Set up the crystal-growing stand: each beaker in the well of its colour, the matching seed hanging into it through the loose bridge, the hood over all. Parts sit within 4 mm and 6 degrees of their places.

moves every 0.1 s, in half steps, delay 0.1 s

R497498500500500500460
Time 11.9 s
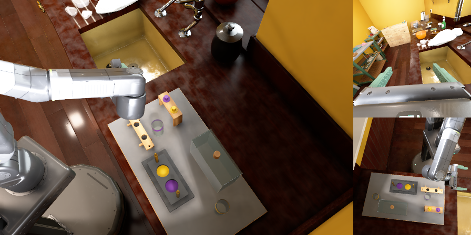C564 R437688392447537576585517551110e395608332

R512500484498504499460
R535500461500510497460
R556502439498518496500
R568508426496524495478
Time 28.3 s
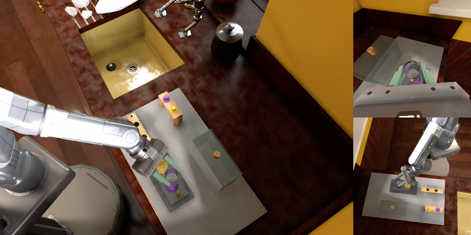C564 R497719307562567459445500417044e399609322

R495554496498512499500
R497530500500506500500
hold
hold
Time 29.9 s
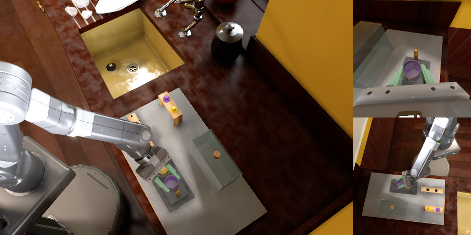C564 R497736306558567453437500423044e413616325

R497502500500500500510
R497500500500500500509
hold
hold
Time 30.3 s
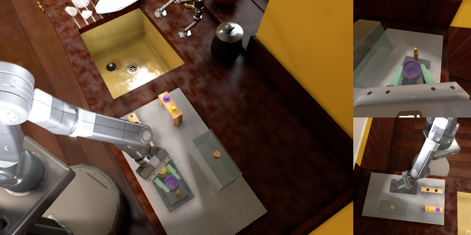C564 R496737306558567453437500423044e414617326

hold
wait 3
R500472500
R498446503500500500503
R488434516500502500500
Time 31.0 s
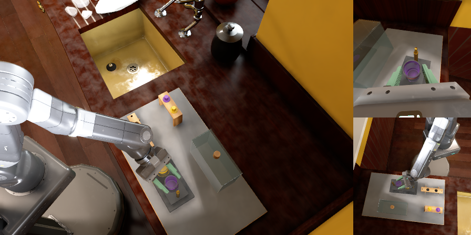C564 R497735306557567453437500423053e413616325

R478438533500506500500
R464458561500510500500
R451484581500514500500
R446506592500516500500
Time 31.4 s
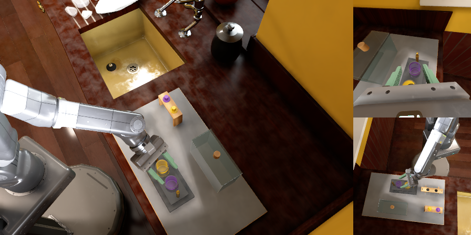C564 R492723313556567450434500425056e402610327

R445518593502516501500
R446528592502516501500
R445532589500518500500
R445534589500518500500
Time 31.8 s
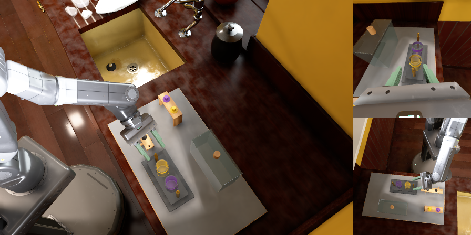C564 R481726333549567445425500433056e402611338

R447536587502516501500
R449540587502516501500
R450542583502514501500
R459544567502510501500
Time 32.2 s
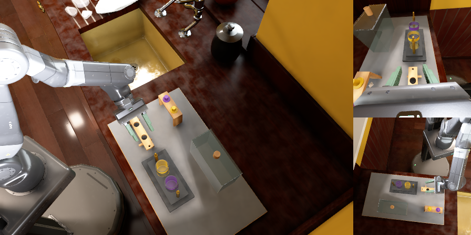C564 R470734352542567439417500444056e406617352

R471540546502508501500
R484524521
R494508505
hold
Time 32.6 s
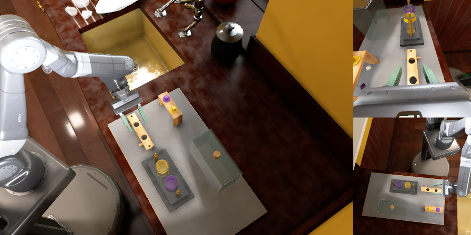C564 R463742363537568437414499449056e409622361

hold
R505518494
R508534486
R508540486
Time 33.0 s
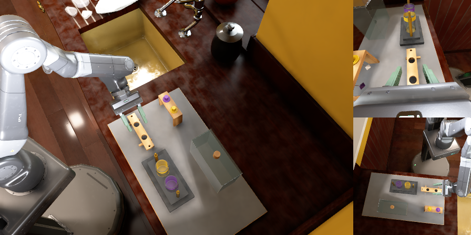C564 R464743362537568437414500449056e410623362

R504532488501500498471
R500520493
R497508498
R497502500
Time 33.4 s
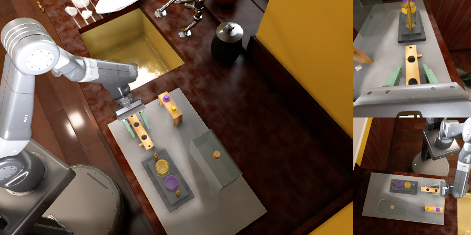C564 R465750360538568437414500449056e414627364

hold
hold
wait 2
R498474499500500500490
R498446499
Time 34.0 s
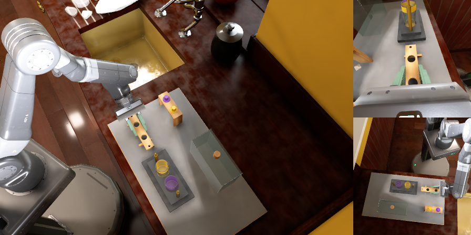C564 R465751360538568437414500449033e415627364

R499420494
R504410488
R513408472
R524416455
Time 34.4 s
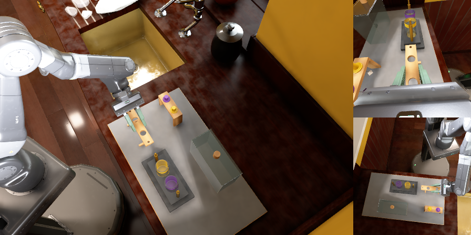C564 R466736359538568437414500449033e406619356

R533434437
R539452425
R545470417
R547482415
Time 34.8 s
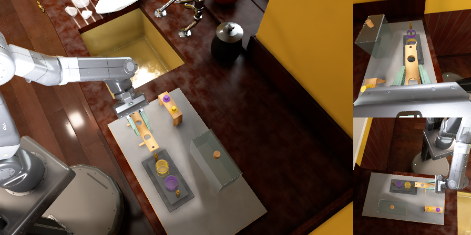C564 R472722347537568437414500449033e400612344

R546492412
R546498412
R545504414
R543506420
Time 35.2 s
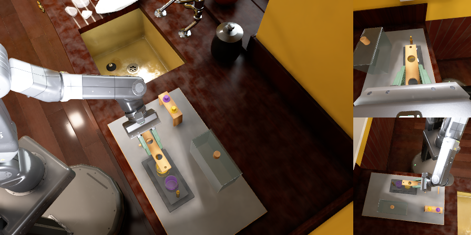C564 R482720331537568437414500449033e403612336

R535510434
R525512451
R511508476
hold
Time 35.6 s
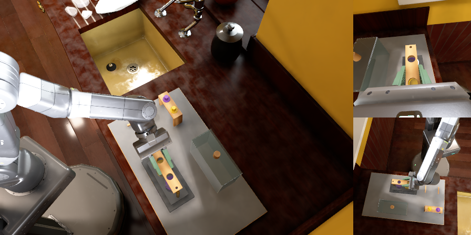C564 R491722314537568437414500449033e408613330

R497498500
hold
hold
R497504500
